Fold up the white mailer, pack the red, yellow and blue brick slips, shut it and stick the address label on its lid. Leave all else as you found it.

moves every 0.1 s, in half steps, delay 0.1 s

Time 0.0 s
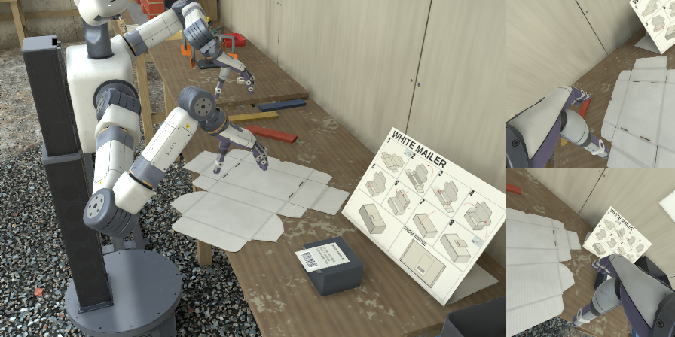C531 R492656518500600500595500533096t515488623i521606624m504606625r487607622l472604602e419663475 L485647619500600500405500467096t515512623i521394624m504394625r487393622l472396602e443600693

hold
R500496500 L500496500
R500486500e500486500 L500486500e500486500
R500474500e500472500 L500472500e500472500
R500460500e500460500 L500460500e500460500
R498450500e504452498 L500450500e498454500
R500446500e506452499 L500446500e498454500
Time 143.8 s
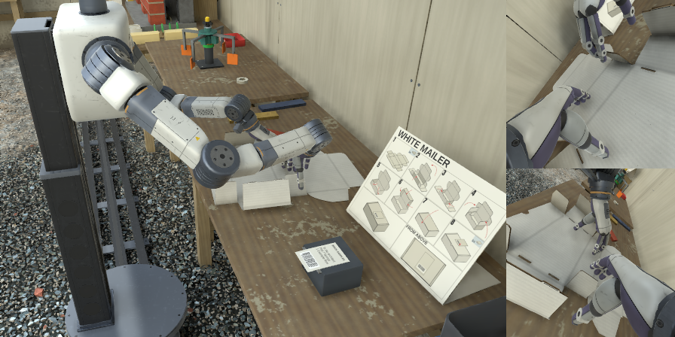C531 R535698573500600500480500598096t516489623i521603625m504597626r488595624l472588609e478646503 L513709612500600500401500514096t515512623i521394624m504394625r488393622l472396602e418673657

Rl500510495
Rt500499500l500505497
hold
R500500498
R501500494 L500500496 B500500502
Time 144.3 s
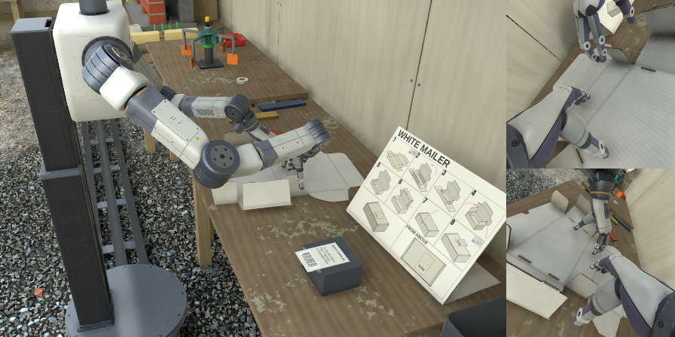C531 R535698573500600500480500598096t515488623i521602625m504606625r488607622l472604602e478646503 L513709612500600500401500514096t515512623i521394624m504394625r488393622l472396602e418673657

R500500486500502500500 L501500488500502500500 B500500505
R499500478500504500500 L504500480500504500500 B500500509
R500500470500506500500 L507500475500506500500 B500500513
R498500466500506500500 L508500469500508500500 B500500516
R499500460500508500500 L508500463500508500500 B500500519
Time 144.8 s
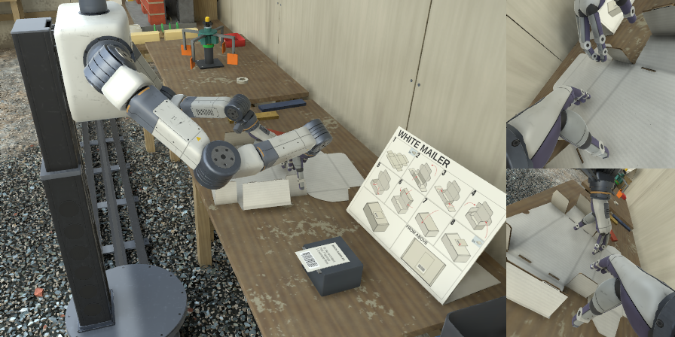C531 R535698573500600500479500598096t515488623i521602625m504606625r488607622l472604602e479646502 L513709613500600500401500514096t515512623i521394624m504394625r488393622l472396602e418673656

R497500455500508500500 L509500461500508500500 B500500520
R498500449500510500500 L511500459500508500500 B500500521
R498500449500510500500 L511500455500510500500 B500500522
R498502449500510500500 L511500457500510500500 B500500522
R497500453500508500500 L511500459500510500500 B500500520
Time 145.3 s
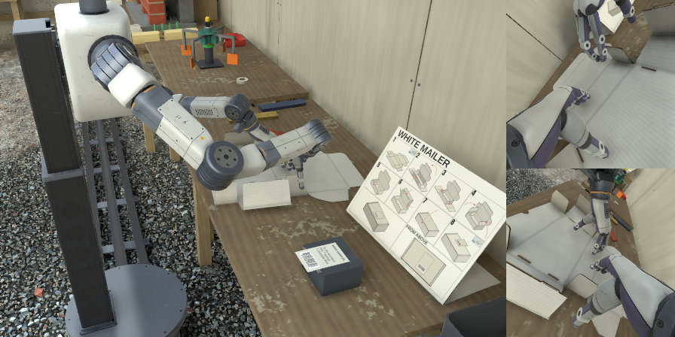C531 R535698573500600500479500598096t515488623i521602625m504606625r488607622l472604602e480646500 L513709613500600500401500514096t515512623i521394624m504394625r488393622l472396602e416672654

R497500457500508500500 L508500465500508500500 B500500518
R498500464500506500500 L508500469500506500500 B500500516
R499500472500506500500 L505500476500504500500 B500499512
R500500480 L506500483500504500500 B500499509
R499502488 L503500488 B500500505
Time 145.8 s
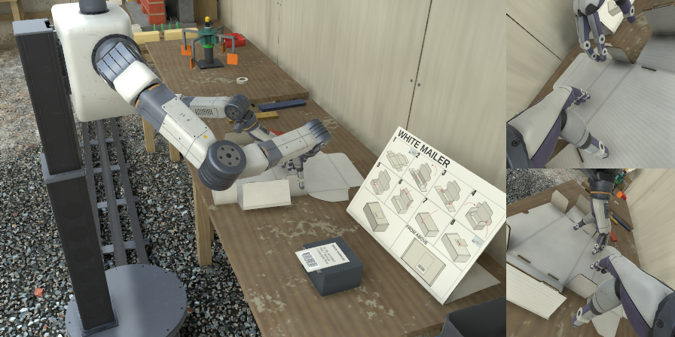C531 R535698573500600500479500598096t515488623i521602625m504606625r488607622l472604602e482644498 L513709613500600500401500514096t515512623i521394624m504394625r488393622l472396602e415671652

R499502494
hold
R500498500
L500500500
hold
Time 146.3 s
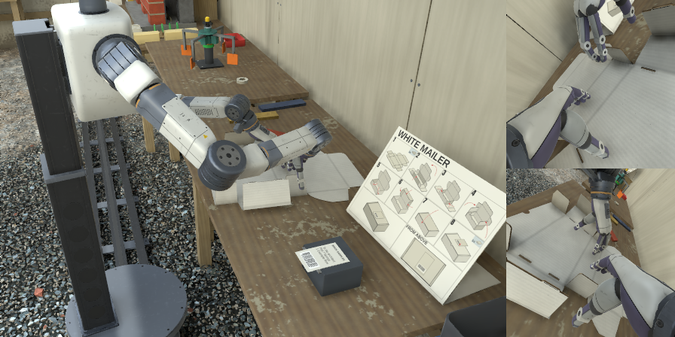C531 R535698573500600500479500598096t515488623i521602625m504606625r488607622l472604602e482644498 L513709612500600500401500514096t515512623i521394624m504394625r488393622l472396602e415670651

hold
hold
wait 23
R484486478501500494500t500513501i500491500m500488500r500488500l500491505 L499500494t500483501i500516501m500512500r500512500l500509504
R465470454501500488500 L498500484498498500500
R438456426505498476500t500513501i500490499m500488500r500490499 L492498469496498500500t500486500i500513500m500512500r500511500l500507503e500500496
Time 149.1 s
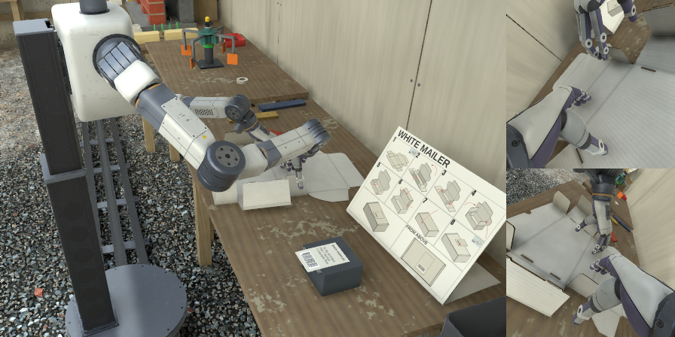C531 R534697572501600500479500598096t515490623i521600626m504603625r488604622l472603603e481644496 L513710612500600500401500514095t515508624i521399625m504397625r488397622l472398604e415671651

R409456421508496469500i500491499m500488500r500490499l501492503 L485498458494496499500t500488500i500512500m500512500r500511500l500508503e500500502
R380474439506496463500i500489500m500488500r500489500l501491503 L479498453494496499500t500486500i500513500m500512500r500511500l500519503e498502498
R365496468506496463500t500503498i500487500m500488500r500488500l501490502 L479498453494496499500t500486500i500512500m500512500r500511500l500518502e496502496
R374508489506496470500t500509499i500488500m500488500r500488500l500486501 L486496462494496499500t500489500i500511500m500512500r500512500l500513500e502498498
R396508494507496477500t500511500i500489500m500488500r500488500l500489500 L495492475496496500500t500498500i500505500m500512500r500512500e509494505
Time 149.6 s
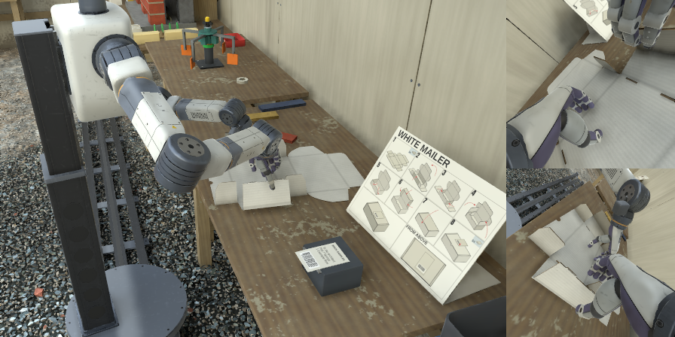C531 R509690557531595504477503597059t515505624i521579625m504580625r488582622l473585610e464624467 L509709601500600495401501511045t515481624i521424625m504420625r488418622l472423609e415671650

R414510492504498480500t500512500i500495500m500495500r500494500l500491499 L500492482t500499500i500504500m500505500r500505500l500503500e513492508
R418510494504498482500t500511500i500497500m500496500r500495500l500497500 L498492480496498500500t500498500m500504500r500505500e511492507
R423508503504496482500t500502500i500497500r500497500l500497500e485480488 L493496475496498500500i500503500m500501500e507494505
R426506509506496481500t501511498i500492498m500494499e471512487 L487498474496498500500t501488498i499507499m500504499e502500498
R430508510504498480500t500503500i500498500m500499500l500499500e456536485 L487500474498498500500t500496500i500502500m500501500e500500496
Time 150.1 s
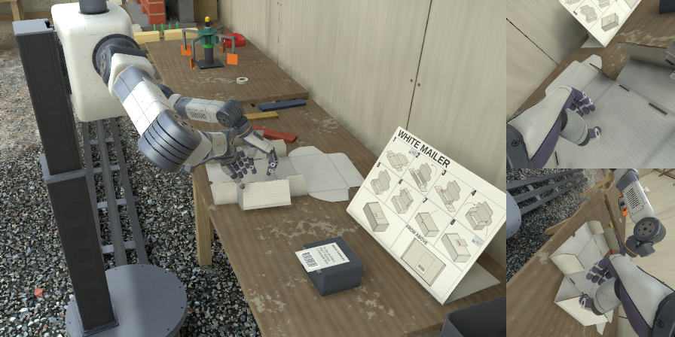C531 R490692557544589508475503597036t515520624i521570625m504571625r488572622l473574609e460608460 L508707596501600493400502508033t515478624i521430625m504429625r488428622l472427609e417669651

R434512514504500480500t500514497i500495499m500497499e437560485 L484502468496498500500t500502500i500498500e502498500
R438516529505498478500t499499501i500504501m500502501e416594492 L474506461496496500500e498500500
R449516536504498480500 L468512462
R471510527501498488500i500505501 L479508475
R489504511m500501500
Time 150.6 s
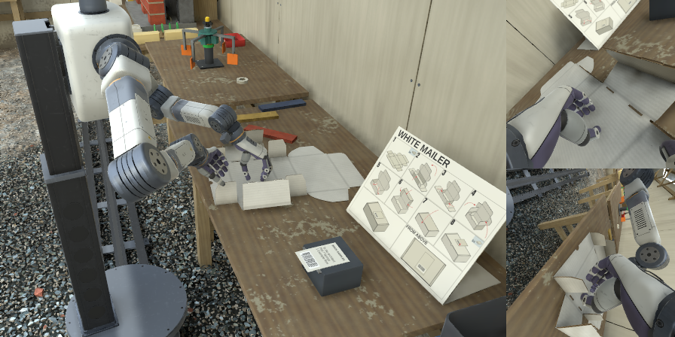C531 R474695563560579513475504597030t515525624i521569625m504570626r488571622l473573609e443625458 L502709588501600490400502506032t515477624i521430625m504430625r488429622l472427609e416670651

hold
L502502500
hold
hold
L498500500
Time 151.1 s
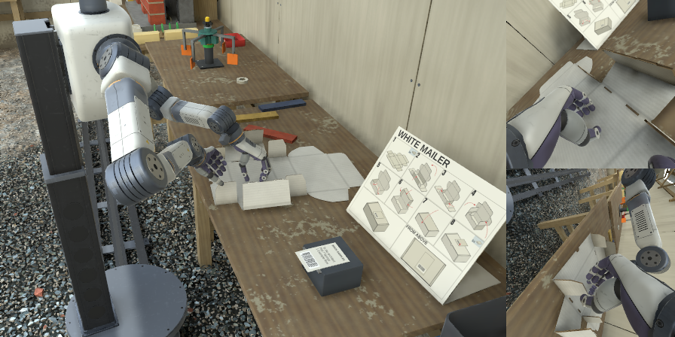C531 R474695564560579513474504597032t515524625i521570626m504570626r488571621l473573609e441627459 L502709587501600490400502506032t515477624i521430625m504430625r488429622l472427609e416670650

L498500500
hold
hold
R504512500t500504500i500496500m500496500r500497500l500497500 L498514500
R510526503t500506500i500494500m500495500r500495500l500496500 L498528500
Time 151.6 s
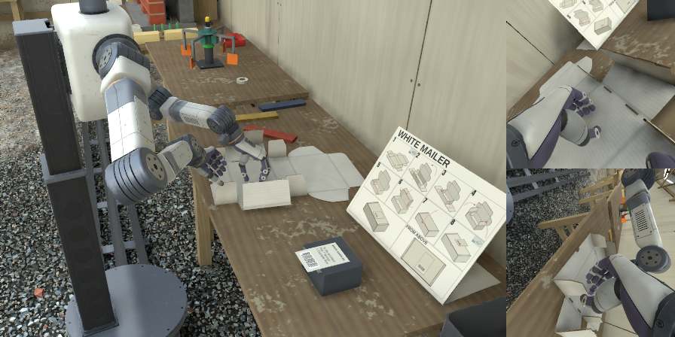C531 R474695564560579513474504597032t515524625i521570626m504570626r488571622l473573609e441627459 L502709587501600490400502506032t515477624i521430625m504430625r488429622l472427609e416670650

R514536504i500494500m500495500r500495500l500495500 L498538500
R512536503t500505500i500494500m500494500r500495500l500495500 L500536498
R512536503t500504500i500494500m500495500r500495500l500495500 L500522498
R512534503t500505500i500494500m500494500r500495500l500495500 Lm500498501
R510524503t500505500i500494500m500494500r500495500l500494500 Lt501498500i500501500m500500501
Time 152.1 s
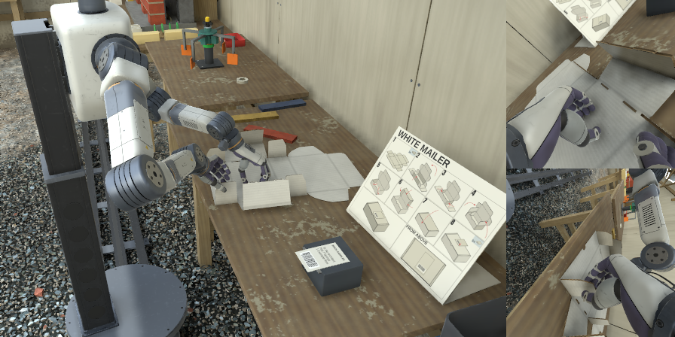C531 R476703565560579512474504597014t515532625i521560626m504561626r488563622l472565609e441633461 L502714587502599490400502506032t514477624i521430625m504430625r488429622l472427609e415671649

Rt500505500i500494500m500494500r500495500l500494500 Lt502493499i500503499m500501500
Rt500505500i500493500m500494500r500495500l500494500 L498520502t502489498i500505499m500502500
Rt500505500m500494500r500495500l500494500
Rt500506499i500496499r500495500l500494500
R506500499500500502500t501510496i500493497m500498498r500491500l500492500 Lt501497500m500501501
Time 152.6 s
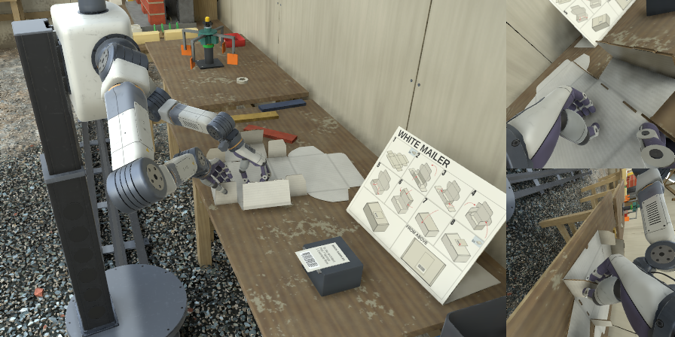C531 R477705565560579513474504597001t515537625i521553626m504554626r488556622l472557610e441635462 L502714587502599490400503506022t515470622i521434624m504431624r488429622l472427609e415671649

R516492502496500516500t502519492i499490496m500496497 Lt500502501i500499500m500500501
R528484505494500530500t503527488i499486494m500494496r501496498 L496516502t500504502i500498501m500499502
R537480506492500537500t503527488r501494497 Lt500505502i500497501
R541480507491500539500 Lt500506502
R545484507491500541500t502525489r501495498 Lt500507501i500498500m500498501
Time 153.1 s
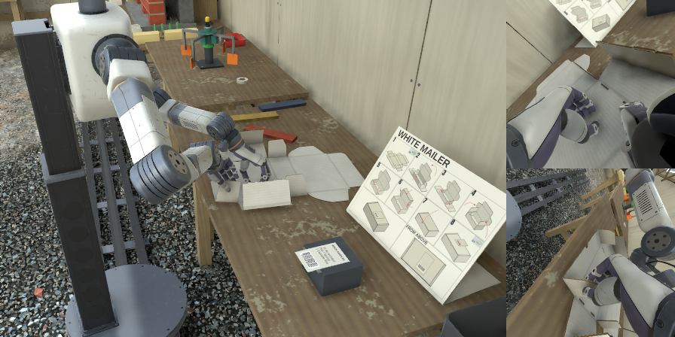C531 R481703565544589509473504596000t517539624i524550626m504552625r487552623l472549610e453629463 L502714587503599490400503506020t516467623i521433625m504432624r488429622l472427609e415671649

R547488508491500541500t501525489m501496498r501495498
R549492510491500541500t500525489i495487494
R549496512493500539500 Lt499507502i500499500
R549500512493502539500r501494497
R549506512493502539500 Lt499504501i500501500
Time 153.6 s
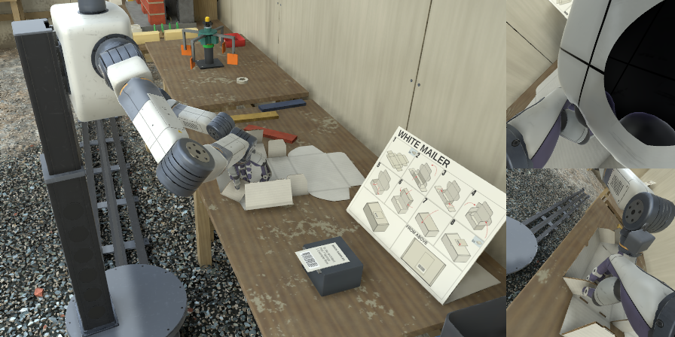C531 R489701566511599502472501596000t517539624i521551625m504552625r487552623l472549610e465628470 L502714587503599490400504506024t516469623i521431625m504429624r488429622l472427609e415671649

R549510512491500539500t500525489r501492496 Li500501500
R549516512491500541500 Lt500506501m500501501
R545522509491500539500 Li500499500
R543528509492502537500
R537534508494502532500t499524489i500487494r503491496
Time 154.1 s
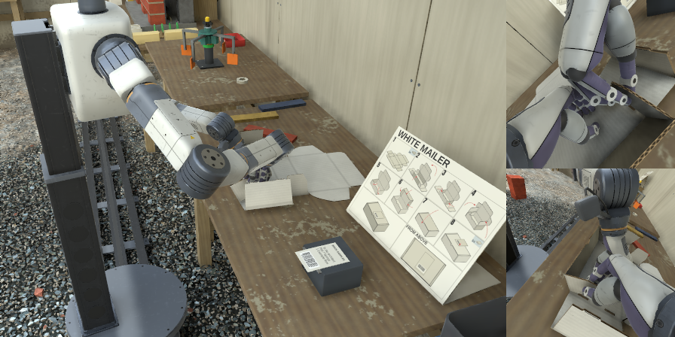C531 R498703568476597495472498596000t517539624i520551625m504552625r486552623l472549610e473639482 L502714587503599490400504506024t516470623i521431625m504429624r488429622l472427609e415671649

R533536508495500522500 Lt500504501i500501500m500501501
R522528505497500512500 Lt500502501i500502500
hold
hold
R500510500t497524489i496488495r501493496 Lt500503501
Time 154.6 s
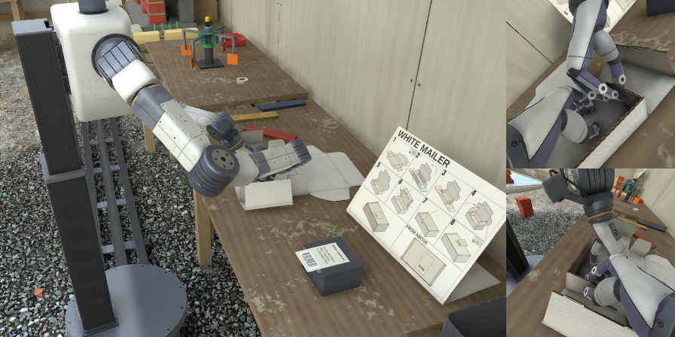C531 R502707569463592492473497596000t518539624i524550625m505552625r488551623l472549610e478645492 L502714587503599490400503506023t516469623i521432625m504429624r488429622l472427609e415671649

Lt500504501i500499500
Lt500505501
hold
Lt500506501i500499500
Rt498512496i500493498m500498499r501496498
Rt501500500i501500500m500499500r500500501 Lm500500501
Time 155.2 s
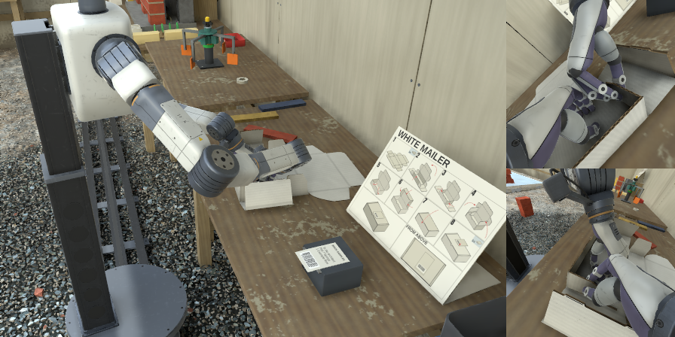C531 R502707569463592492473497596000t517539624i521551626m504552625r488552623l472549610e478645492 L502714587503599490400503506024t516470623i521431625m504430624r488429622l472427609e415671649

Rt500498500i500503500m500502500r500502500l500502500 Lt500505501
Rt500496500i500504500m500504500r500504500l500505500 Lt500503501i500501500m500501501
Rt499491499i500516500m500512500r501511499l499511500 Lt500502501
Rt498483499i500522499m500512500r500514499l499519501
Rt498488500i500517499m500513500l500515500
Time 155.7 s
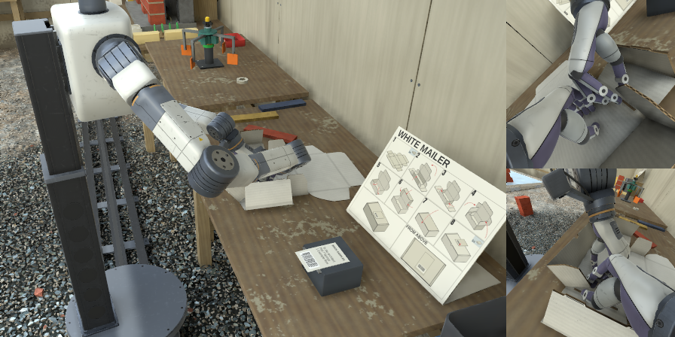C531 R502708569463593492473497596014t517531624i521559627m504560625r488559622l471557610e477645492 L502714587503599490400503506024t516470623i521432625m504430624r488429622l472427609e415671649

Rt499495500i500507499r499509500 Lt500503501
Rr500506500l501506499 Lt500504501
Rr500506500 Lt500505501i500499500
Lm500500501
Rr500505499
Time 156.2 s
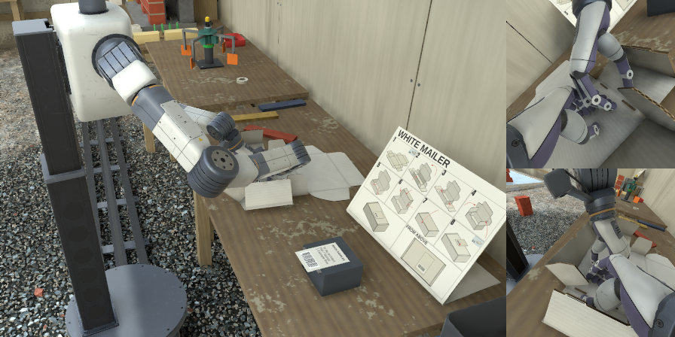C531 R502708568463593492474498596033t515523624i521571625m504570625r488569622l472572609e477645492 L502714587503599490400503506024t516470623i521432625m504430624r488429622l472427609e415671649

R500492502 Lt499505501
R496478502
R492460501r499504500
R488444501r499503501 Lt499504501m500500501
R492430497
R503422494500500498500r500501501 Lt500503501i500501500
